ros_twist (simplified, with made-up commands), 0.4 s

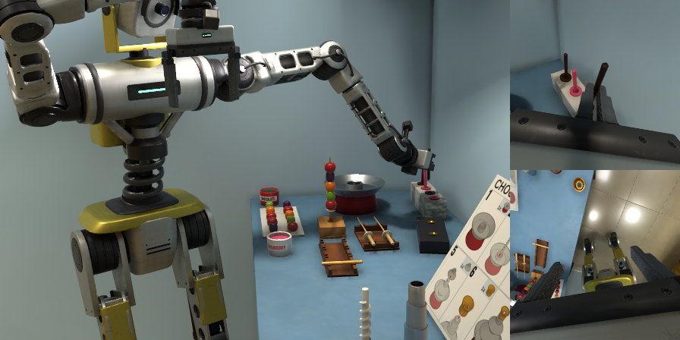R 342 0 458, 0 0 -100, 0 -100 0, 110. L 124 820 147, -18 88 -43, 98 21 0, 7. Base. Camera 1277 -470 586, -83 50 -25, 53 85 -5

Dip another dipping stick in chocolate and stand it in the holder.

right_twist: {linear: {x: 0.000, y: 0.000, z: 0.000}, angular: {x: 0.00, y: 0.00, z: 0.00}}
right_gripper: {position: 0.110}
left_twist: {linear: {x: -0.004, y: 0.021, z: -0.059}, angular: {x: 0.00, y: 0.00, z: 0.00}}
left_gripper: {position: 0.008}
cmd_vel: {linear: {x: 0.000, y: 0.000}, angular: {z: 0.000}}
